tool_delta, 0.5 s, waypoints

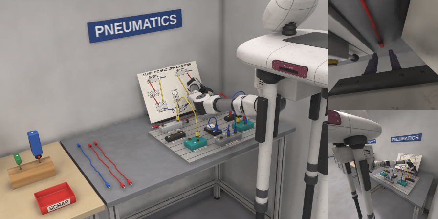R 266 845 2056, 61 71 36, -51 0 86, 31. Base. Camera 892, -2 39 92, 100 6 0

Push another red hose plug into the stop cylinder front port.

R521500523500500501500 B500500500
